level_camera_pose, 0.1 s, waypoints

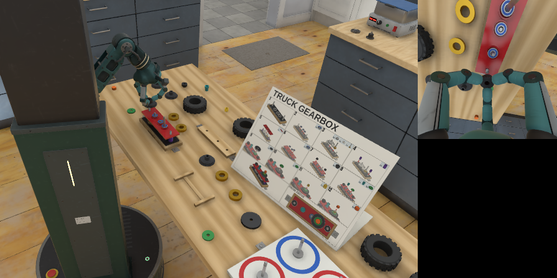R -185 744 1134, 0 100 0, -94 0 -34, 19, tips 0 -19 135, 16 9 136, -15 9 136. Base. Camera 836, 3 63 78, 100 -5 0
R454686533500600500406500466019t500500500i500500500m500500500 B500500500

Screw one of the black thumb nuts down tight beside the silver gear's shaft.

R454689533500600500406500467005t500514491i481489484m519489484
